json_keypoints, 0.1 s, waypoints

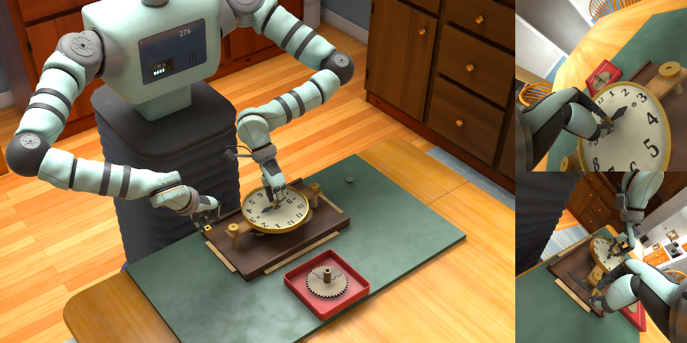R 414 -132 142, 0 0 -100, 0 100 0, 4, tips 13 27 104, 13 50 106, 6 37 53. L 415 66 113, 0 0 -100, -100 -4 0, 4, tips 13 -28 104, 13 -52 105, 6 -37 53. Base. Camera 1453 -682 1264, -64 43 -63, 58 81 -3
{"right": {"points": [413.9, -131.5, 262.3, 413.9, -143.7, 142.3, 413.9, -119.4, 142.3], "thumb": [12.8, 26.7, 104.4], "index": [13.1, 50.0, 105.6], "middle": [5.7, 37.2, 53.3]}, "left": {"points": [414.9, 65.2, 233.0, 403.0, 65.3, 113.0, 426.7, 66.3, 113.1], "thumb": [12.7, -28.1, 104.1], "index": [12.9, -51.7, 105.1], "middle": [5.7, -37.1, 53.4]}, "base": [0.0, 0.0, 0.000]}

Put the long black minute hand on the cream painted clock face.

{"right": {"points": [414.2, -131.7, 262.1, 413.8, -141.5, 142.1, 414.0, -121.5, 142.1], "thumb": [13.9, 39.7, 100.5], "index": [15.0, 36.9, 101.0], "middle": [5.6, 37.1, 53.9]}, "left": {"points": [414.7, 65.5, 222.4, 404.7, 65.7, 102.4, 424.7, 66.5, 102.4], "thumb": [13.5, -38.4, 101.2], "index": [14.6, -40.9, 101.7], "middle": [5.6, -37.1, 54.0]}, "base": [0.6, -0.5, 0.000]}
